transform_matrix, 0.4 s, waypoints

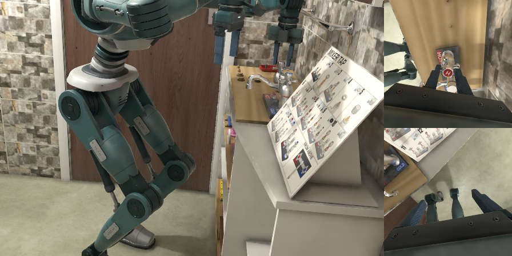R 397 -125 969, 0 0 -100, 0 -100 0, 110. L 482 234 898, 0 0 -100, 100 -2 0, 36. Base. Camera 751 -1168 1204, -36 85 -38, 91 41 7
right matrix: 1.000 -0.001 0.001 0.397 -0.001 -1.000 0.000 -0.125 0.001 0.000 -1.000 0.969; gripper: 0.110
left matrix: 0.019 1.000 0.003 0.482 1.000 -0.019 -0.003 0.234 -0.003 0.003 -1.000 0.898; gripper: 0.036
base: 0.000 0.000 0.000

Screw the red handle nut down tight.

right matrix: 1.000 0.000 0.000 0.397 0.000 -1.000 0.000 -0.125 0.000 0.000 -1.000 0.969
left matrix: -0.080 0.997 0.002 0.482 0.997 0.080 -0.002 0.234 -0.002 0.001 -1.000 0.898; gripper: 0.014
